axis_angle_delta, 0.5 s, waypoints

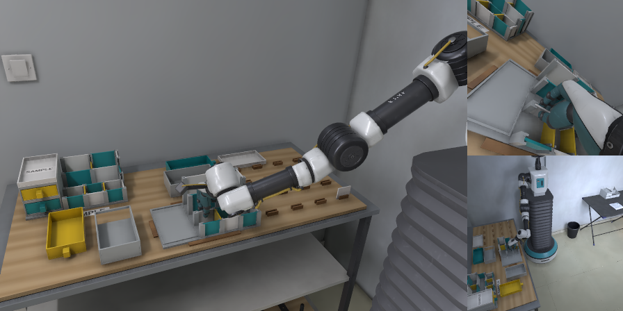R 555 -437 62, -1 -9 -100, -2 -100 9, 0, tips 15 39 124, 24 52 126, 6 54 125, -10 43 56, -22 42 51. Base. Camera 797 409 692, -32 -84 -44, -94 35 3

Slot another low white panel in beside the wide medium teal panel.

position: 0.0 0.0 0.0; gripper: 1.0; thumb: 0.0 -0.7 0.0; index: 0.0 0.8 0.0; middle: 0.0 0.7 0.0; ring: 0.0 0.0 0.1; little: 0.0 0.0 0.0
base: 0.0 0.0 0.1
